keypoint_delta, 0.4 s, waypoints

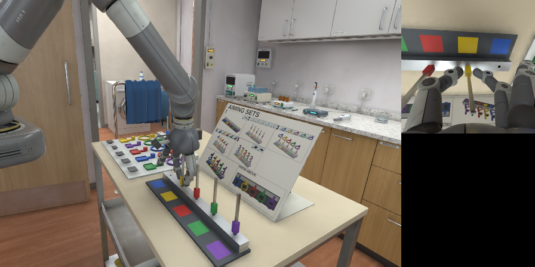R -41 364 708, 1 100 9, -54 -7 84, 21, tips 0 -23 176, 30 115 165, 0 21 178, -30 119 162. Base. Camera 431, 1 29 96, 100 -5 0

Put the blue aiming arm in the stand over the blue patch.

R500474500502500497497500505t500499500i500509492m500502500r500507494 B500500500
